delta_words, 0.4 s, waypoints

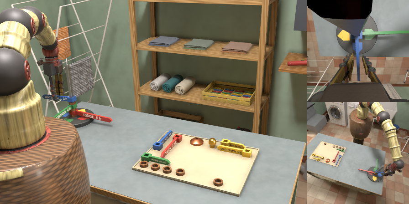R -510 674 1712, 1 100 0, -41 0 -91, 30. Base. Camera 1619, -2 39 92, 100 4 0

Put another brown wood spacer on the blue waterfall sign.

R left 1 up 25 near 12 ccw 1 B500500500
